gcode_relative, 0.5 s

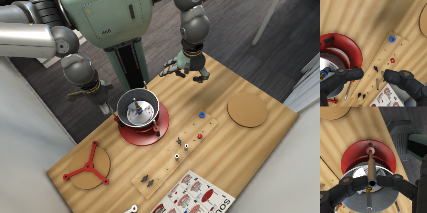R 382 -155 248, -5 0 -100, -100 -1 5, 9, tips 0 -16 129, 23 83 144, 0 11 130, -23 77 145. L 425 169 283, 1 0 -100, 68 73 0, 28, tips 0 23 129, 23 -102 129, 0 -22 130, -23 -102 129. Base. Camera 766 -39 873, -42 10 -90, 37 93 -7

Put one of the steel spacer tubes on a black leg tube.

T1 G91 G1 X-0.5 Y-1.6 Z-59.2 A-0.6 B-0.3 C0.0 S0.0
T2 G91 G1 X0.4 Y0.0 Z-0.1 A0.0 B0.0 C0.0 S27.9
